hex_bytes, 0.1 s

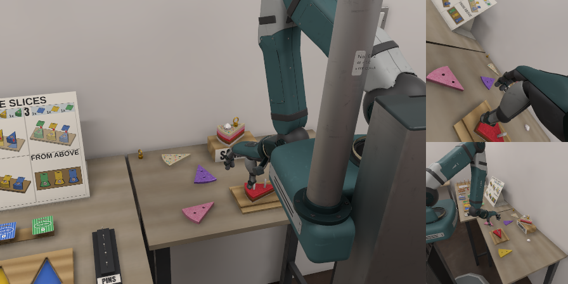R 86 687 979, -12 98 18, -62 -22 75, 70, tips 15 4 124, 21 89 126, 4 90 126. Base. Camera 785, 1 51 86, 100 -2 0

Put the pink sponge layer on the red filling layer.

8F384780E7B6824773436800800800800800800800800800800800800
